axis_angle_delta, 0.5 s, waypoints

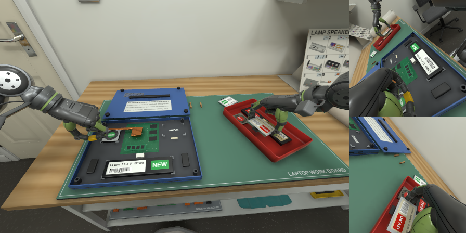R 401 -352 853, 2 0 -100, 94 34 2, 73, tips 15 2 125, 24 90 125, 7 90 125, -10 42 56, -22 41 51. L 405 203 854, 1 -1 -100, 5 100 -1, 10, tips 19 -29 107, 18 -63 108, 6 -45 63, -10 -43 55, -22 -42 50. Base. Head -7 43. Camera 102 -11 1204, 73 -9 -68, -12 -99 0

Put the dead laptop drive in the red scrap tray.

right position: -0.1 -1.0 -0.6; rotation: 0.01 0.01 -1.00 2.5; gripper: 5.8; thumb: 0.0 1.4 0.1; index: 0.0 -0.6 0.0; middle: 0.0 -0.8 -0.1; ring: 0.0 0.0 0.0; little: 0.0 0.0 0.0
left position: 0.0 0.0 0.0; rotation: -0.59 0.81 -0.06 0.1; gripper: 0.0; thumb: 0.0 -0.8 -0.4; index: 0.2 1.0 -0.5; middle: 0.0 0.0 0.0; ring: 0.0 0.0 0.0; little: 0.1 0.0 0.0
base: 0.0 0.0 0.0
